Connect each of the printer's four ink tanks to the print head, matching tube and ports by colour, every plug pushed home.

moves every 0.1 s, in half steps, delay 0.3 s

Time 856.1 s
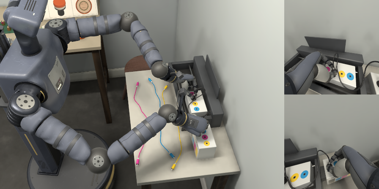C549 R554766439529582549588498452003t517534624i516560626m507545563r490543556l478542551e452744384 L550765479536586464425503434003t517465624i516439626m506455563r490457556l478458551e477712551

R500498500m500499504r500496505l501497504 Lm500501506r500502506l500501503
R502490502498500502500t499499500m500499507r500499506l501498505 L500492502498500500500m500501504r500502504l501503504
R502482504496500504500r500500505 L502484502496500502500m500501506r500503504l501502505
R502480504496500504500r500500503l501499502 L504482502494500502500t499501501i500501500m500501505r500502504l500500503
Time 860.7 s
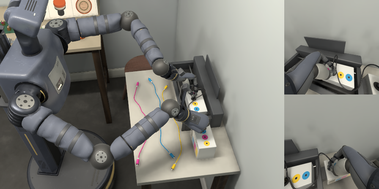C549 R555763440525585546588500452000t514538624i517552626m506545562r490543556l478542551e454740386 L551763479535585461425500434000t515460625i517445626m507455563r490457556l478458551e477712551

R496492500t501507498i500493498 L496490502
Rr500500501
hold
R496494498t502508498i501491497
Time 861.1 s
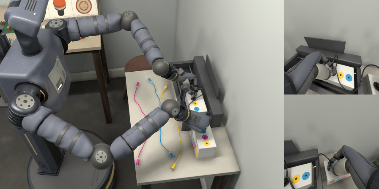C549 R555763440525585546588500452000t514537625i517551626m506544565r490542558l479541553e454740386 L551763479535585461425500434000t514460625i517445626m507455563r490457556l478458551e477711551

Rt502507498i501493498
hold
Rt502504499i500496499m500500502r500500501l500500501 Lt502489496i501511496m500500501r500500501l500500501
Rt502498499i499506500m500499505r500500503l501499504 Lt501500498i499500498m500501506r501503503l501502505
Rt502492500i499513500m500500506r500498506l500499503 Lt501510499i498492499m500503507r500502506l501503506
Rt502491500i498516501m500500506 Lt501511500i498490500m500501508r500502509l501502507
Ri499511500m500500502l500500502 Lt501511500i499489500
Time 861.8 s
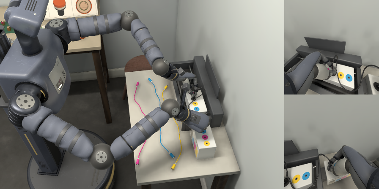C549 R555763440525585546588500452000t513537625i517551625m506544566r490542559l479541553e454740386 L551763479535585461425500434000t514460625i517445626m507455563r490457556l478458551e477711552

Rm500500502r500500502 Lt500505500i499495500m499499504
Ri500500499m500500502l500500502 Li500499500l500500501
Rl500500502 Ll500500501
R494490496 L494490506
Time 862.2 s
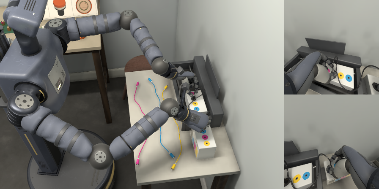C549 R555761439526585546588500452011t515529625i515565626m506544573r490540564l479540556e454740386 L550761479535585460425500434009t515470624i515436625m507457572r490460565l479461558e477711552

R490476488l500499501 L488478512
R478462480494498500500 L474464519504502502500e491470526
R467456473488494500500 L460454523510502506500
R464462475480488500500e491474466 L460460523516502512500
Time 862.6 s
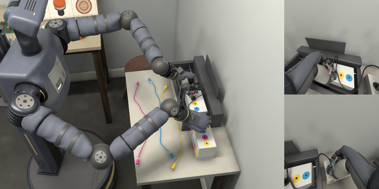C549 R555761439526585546588500452012t515528625i515565625m506544574r490540566l479540559e454740386 L550761480535585461425500434011t515472624i515434625m506457574r490460566l479461560e476711552

R472474483474484499500e496470476 L468476515522502516500
R478486490470484499500 L476486514524504516500
R480492492468484497500 L478490516526504519500
R478492492468484497500 L474492517526504519500
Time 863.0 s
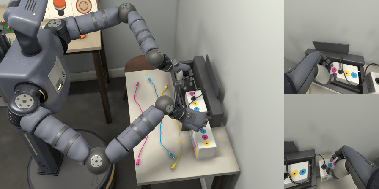C549 R549753434524588540590495456012t515528625i515565625m506544574r490540566l478539559e452736379 L542753484531589466424501435011t515472624i515434625m506457574r490460566l479461560e475704557

R476492492468482499500 L472492517526504517500
R476494494468482499500 L472496519526502517500
R476500494470484499500 L472498519526502519500
R476502492470484497500 L472502521526504519500
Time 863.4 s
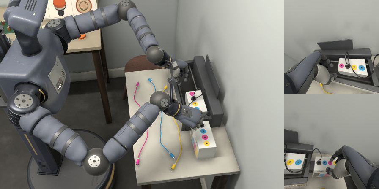C549 R544751431522595521594485470012t515528625i515565625m506544574r490540566l478539559e452732376 L536750488518597483422503437011t515472624i515434625m506457574r490460566l479461560e475699555

R476504492468482497500 L469504525524504516500
R476508492468482499500 L467506527524504516500
R476508492468484499500 L469508529526502517500
R476512492470484499500e494486486 L471512529526502519500e500488490
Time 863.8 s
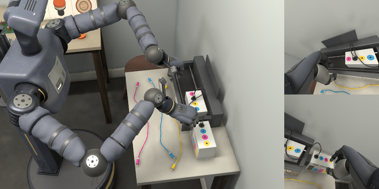C549 R539750428522598501597478486012t515528625i515565625m506544574r490540566l478539559e451729373 L530750494504600502420504440011t515472624i515434625m506457574r490460566l479461560e475695552

R478516492470484497500 L471516529526504519500e498482490
R478518492470484497500 L469518531526504517500e498478488
R476518494468482499500 L469520533526504517500e496472486
R478522492468482499500 L471522533524504518500e496474484
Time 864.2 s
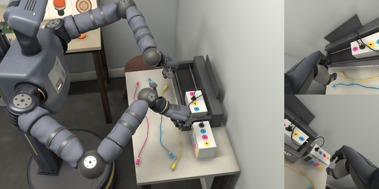C549 R533752426524595480597476505012t515528625i515565625m506544574r490540566l478539559e449727371 L522752501492598520418505443011t515472624i515434625m506457574r490460566l479461560e475694550

R480526492470484497500 L471524533524502518500e500490486
R480528494470484497500 L473528535526502517500
R482530494468484499500 L473532535526504517500
R484534492468484499500 L475534534524504516500
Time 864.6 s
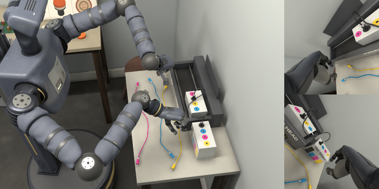C549 R529756423529587461595478523012t515528625i515565625m506544574r490540566l478539559e448726368 L515756509480590538416504446011t515472624i515434625m506457574r490460566l479461560e474688548

R484536494468484499500 L477536534524504518500
R484538494470484497500 L479538532526502519500
R486540494470482497500 L481540530526502517500
R486546494468482499500 L481546528526504517500
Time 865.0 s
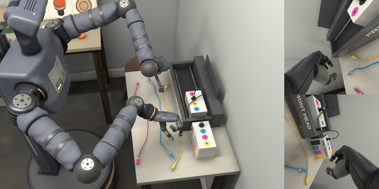C549 R525763421536576446591484539012t515528625i515565625m506544574r490540566l478539559e446727367 L509763517470578555414503449011t515472624i515434625m506457574r490460566l479461560e475691546

R488550494470484499500 L483552528524504516500
R490558496478488500500e498516504 L486558524516502512500e506536480
R494562496488494500500e498522506 L488562520510502506500
R496550498e498522506 L494550514
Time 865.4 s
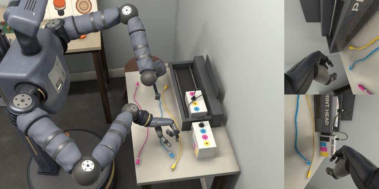C549 R522771419545561435585494553012t515528625i515565625m506544574r490540566l478539559e445729366 L504771524462561569413501451011t515472624i515434625m506457574r490460566l479461560e477697542

R496534498e498514504 L498532506
R500514500500500498500 L500514502
R500504500 L498506500
hold
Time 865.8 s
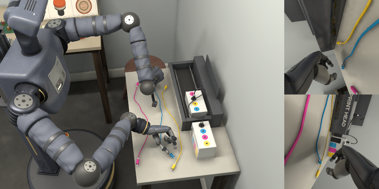C549 R521784418549553431581500558012t515528625i515565625m506544574r490540566l478539559e444734367 L502784529460553575412500453011t515472624i515434625m506457574r490460566l479461560e479706539

hold
hold
hold
R500500500
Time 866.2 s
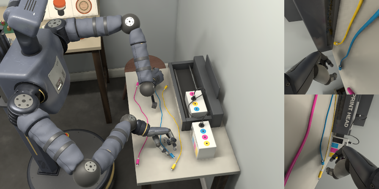C549 R521785418550553431581500558012t515528625i515565625m506544574r490540566l478539559e444735367 L502785529460553575412500453011t515472624i515434625m506457574r490460566l479461560e479707539

R500502500 L502502498
L502504498
R500502500
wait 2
R500512500 L500510500
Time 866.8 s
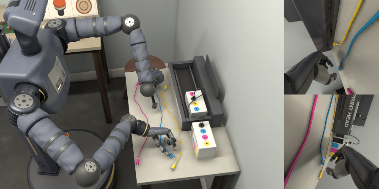C549 R521785418550553431581500558012t515528625i515565625m506544574r490540566l478539559e444735367 L502786529460553575412500453011t515472624i515434625m506457574r490460566l479461560e479707538

R500522500 L500522500
R500526500500498500500 L500526500500498500500
R500522502 L500522500
R498518502 L498516500
R498514500 L498512500
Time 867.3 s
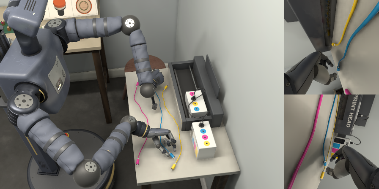C549 R521788418549553431581500558012t515528625i515565625m506544574r490540566l478539559e444736368 L502788529460553575412500453011t515472624i515434625m506457574r490460566l479461560e479709538

L500508500
R500502500
hold
hold
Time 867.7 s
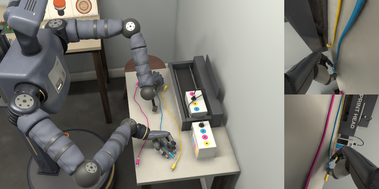C549 R521792418550553432581500559012t515528625i515565625m506544574r490540566l478539559e443738369 L502792529459553575412500452011t515472624i515434625m506457574r490460566l479461560e479712537

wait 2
R502502500 Lt501500500
Rt501501500
Lt501500501i500501500
hold
Lt502500501
Rt501505500i500497501 Lt501496500i500504500
Rt501506500 Lt501493500i501505500
Rt501506500i501495500
Rt501506500i501492500 Lt501493500i501506500
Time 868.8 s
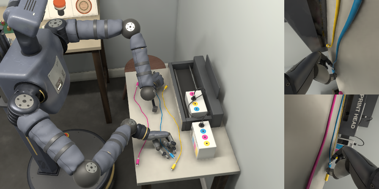C549 R521792418550553432581500559012t514528625i515565625m506544574r490540566l478539559e444739369 L502792529459553575412500452011t514472625i515434625m506457574r490460566l479461560e479712537

Rt501505500 Lt500494500i500507500
Rt500506499i501492499 Lt500494499
Rt500502500 Lt501496499
Rt501505498i502490497m500500499 Lt501494498i501508498m500500499r500500499l500500499
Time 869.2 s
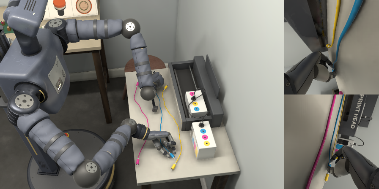C549 R521792418550553432581499559005t515534625i515562626m506544574r490540566l478539559e444739369 L502792529459553575412500452003t515465625i515437626m506457574r490460566l479461560e479712537

Rt501510497i502487496m500500497r500500497l501501498 Lt501490497i502512496m500500497r500500497l500500497
R498504498500500502500t502512496i503485495 Lt501488496i502514495l501500497
Rm500500497l501501497 Lm500500497r500500497
Rm500500497r500500497 Lt501487496i502515495m500500497r500500497l501499498
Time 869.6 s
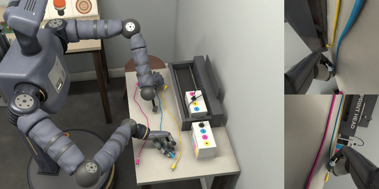C549 R521792418550553432581499559001t515535625i515559627m506544574r490540566l478539559e444739369 L502792529459553575412501452000t515463625i515439627m506457574r490460566l479461560e479712537

Rt501511496i502485495m500500497l500500498 Lm500500497l501499498
Rm500500497r500500497l500500498 Lm500500497r500500497l500500498
Lm500500497r500500497l500500498
R500500500t502513496i503484494m500500497r500500497l500501498 L500500500t502486495i503516494m500500497l500500498
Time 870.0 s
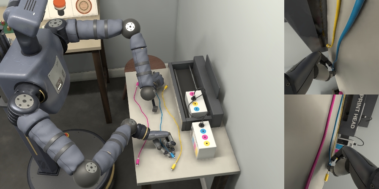C549 R521792418550553432581499559000t515537624i516559627m506544570r490540562l479540556e444738369 L502792529460553575412501452000t515462625i515440626m506456570r490460562l479460556e479712537

R500488500t501514495i503482493m500500497l500501498 L500486498t502484495i503518494m500500497r500499497l500499498
R500470502m500500497r500501497l500501498 L500468494498500500500t502486495i503516494m500500497l500499498
R504438504508504502500t501511497i502488496m500500497l500501498e506466490 L506440484492498494500t501490497i502511497m500500497
R508416506518506504500t501507498i501492498 L511418474486496488500t501492497i501509497m500499498r500498499l500499499
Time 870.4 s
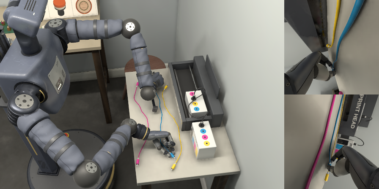C549 R521792418550553432581500559000t515537624i516558626m506544568r491540560l479540554e444738369 L502792529459553575412501452000t515462625i515440626m506456567r490460559l479460554e479712537

R512414506526510507500t501509497i501491497r499502500 L517414464480494484500t501491497i501509497e494438512
R516424506532512509500t501508498m500500501 L521424456476494482500m500500501r499498500l500500501e492444508
R520432506534512509500l500499501 L527432451474494477500e490442498
R522438504534512509500i501492498r500500501 L531438447474492477500e490446486
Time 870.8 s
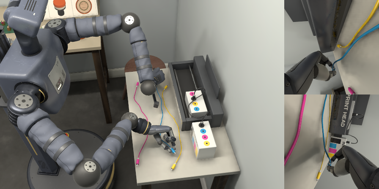C549 R522781419548558434582497557000t515535625i516557626m506544564r491541557l478542552e444732367 L504780525461559571413502451000t515463625i516441626m506456564r490459557l478459552e479704540

R524440504534512509500 L533442441474492479500e490454484
R526446505534512509500 L535448439474494479500
R528454505534512509500 L539454439474494477500
R530460505534512509500 L539460439472494477500r500500501l501500500
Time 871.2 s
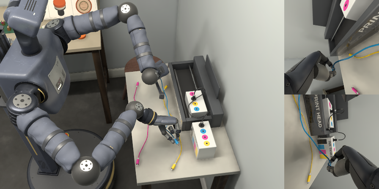C549 R525766421538576447587490548001t515535625i516557626m507544565r490543557l478541552e445726365 L509765514469577556416506446000t515463625i516441626m506456565r490457557l478459552e477691539

R532466505534512509500 L541466439472494477500
R532470505534512509500 L541472441474494477500
R532476505534512509500 L541478441474494477500
R532482503534514509500 L541482443472494477500
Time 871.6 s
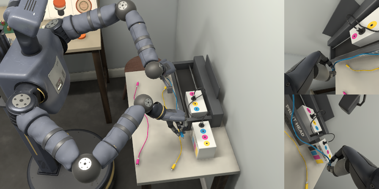C549 R531756422528590466592485536001t515535625i516558627m507544565r490542558l478541552e447722366 L518756500480590538420508441000t515463625i516441626m506456565r489457557l478459553e476687536

R532488505534512509500 L541488449472494477500
R534492505532512509500 L539492453474494477500
R532496505532512507500 L537496455474492477500
R530500503534512507500e510504512 L537500459472492477500
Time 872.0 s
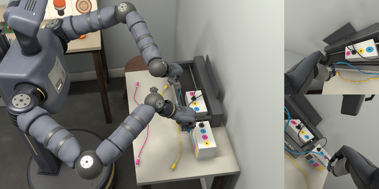C549 R538751424519597488596484523001t515535625i516558627m507544565r490542558l478541552e449722369 L528751486495598519424508435000t515463625i516441626m506456565r490457558l478459553e476687531

R530504503534512509500 L535506463472494477500
R530508505534512509500 L533508469473494475500
R526514505534512509500 L529512475474494475500
R524516502534514509500 L526516479474494477500
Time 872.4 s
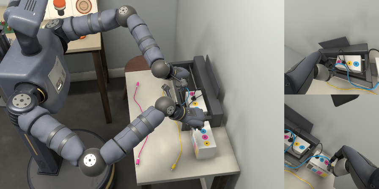C549 R546750426512598515599487509001t515535625i516558627m507544565r490542558l478541552e451724373 L538750474513599497430507429000t515463625i516441626m506456565r490457558l478459553e477691528

R522518502532514507500 L524520480472494477500
R522524504530512507500 L522524484474494479500
R522532508526508507500 L524532486480496484500
R520538510518506504500 L524540488486496488500
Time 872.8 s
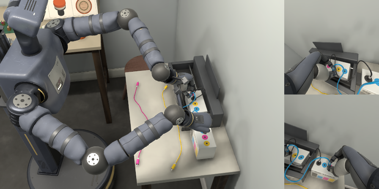C549 R551752428508593536600493498001t515535625i516558627m507544565r490542558l478541552e452727375 L545752468529594481434505425000t515463625i516441626m506456565r490457558l478459553e478694529

R514536508 L518536490
R506524506 L510524494e500510488
R500510504 L502510498
R498502502500500500500
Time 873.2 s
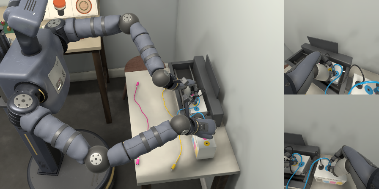C549 R555759430506585552600499490001t515535625i516558627m507544565r490542558l478541552e453732379 L550759465541585468437501422000t515463625i516441626m506456565r490457558l478459553e479701530

L498500500
L500500500
R500500500t502509497i502491497
R498504500504500496500 L498502500498500494500t502490497i502510497r500500499
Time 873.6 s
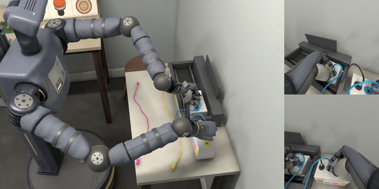C549 R556762431506585553599499490001t515535625i516558627m507544565r490542558l478541552e454734381 L552762464542585468438501422000t515463625i516441626m506456565r490457558l478459553e479702528

R498506500508500492500 L498506500498500490500
R498508498506500494500 L498510500
R498510498 L498510500t501490497
R500510500 L500510500
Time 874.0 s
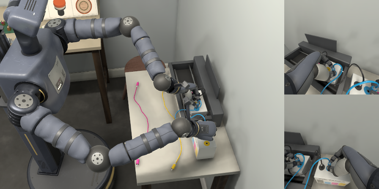C549 R556762431507584554599498490001t515535625i516558626m507544565r490542558l478541552e453735380 L552762464543584467438502422000t515463625i516441626m506456565r490457558l478459553e479703528

R500508500 L500510500
R500508500 L500510500
R500510500t500510497i501489496m500500499r500500499l501501499 L500510500t501488496i501512496m500500499r500500499l500500499
R500512500t500512497i501488496 L500512500t501486496i502514496
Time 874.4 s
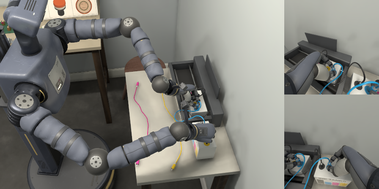C549 R556764431510582556599495490000t516536624i517558626m507544565r490542558l478541552e452737379 L552764464546583467438503422000t515463625i516441626m506456565r490458558l478459552e479704528

R500514500t501513496i502486495m500501498r500501498 L500514500t501485495i502515495r500499499
R502516500t501515495i503485495l500500499 L502516500t501484494i503517494m500499499r500499499l500499499
R502520500t501517494i503483494 L502520500t501482494i503519493
R502520500500500502500t500518494i502481493 Li503519492
